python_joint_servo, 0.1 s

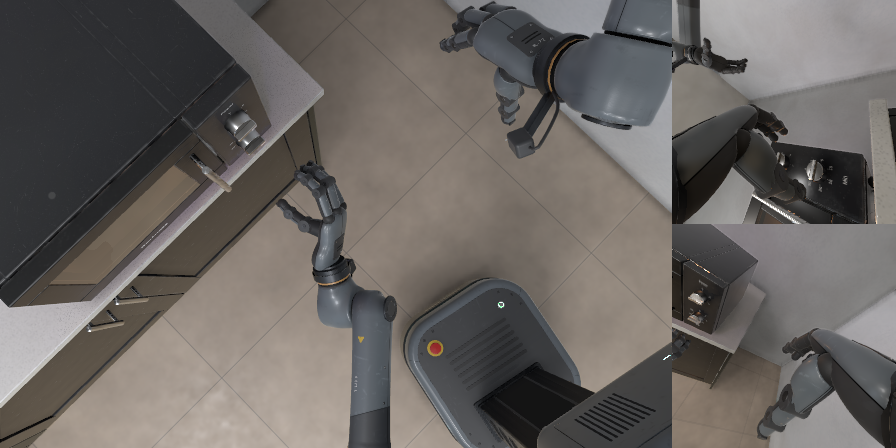R joints 91 49 -48 86 -113 96 -129, 585 -33 307, 0 0 -100, 100 0 0, 96, tips 17 -13 122, 29 106 124, 6 107 125, -18 107 121. L joints 3 43 -29 109 72 31 -91, 636 227 48, 98 22 -1, -17 73 -67, 76, tips 17 0 123, 28 -92 125, 6 -93 125, -17 -93 121. Torso joints 703. Camera 470 253 978, 9 -5 -99, -54 -84 0
right.servo_j([1.592, 0.851, -0.843, 1.509, -1.966, 1.684, -2.248])
right.gripper.move(0.096)
right.move_thumb(0.017, -0.013, 0.122)
right.move_index(0.029, 0.106, 0.124)
right.move_middle(0.006, 0.107, 0.125)
right.move_ring(-0.018, 0.107, 0.121)
left.servo_j([0.050, 0.745, -0.510, 1.899, 1.252, 0.540, -1.595])
left.gripper.move(0.076)
left.move_thumb(0.017, 0.000, 0.123)
left.move_index(0.028, -0.092, 0.125)
left.move_middle(0.006, -0.093, 0.125)
left.move_ring(-0.017, -0.093, 0.121)
torso.move(0.703)

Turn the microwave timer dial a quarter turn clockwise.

finish()
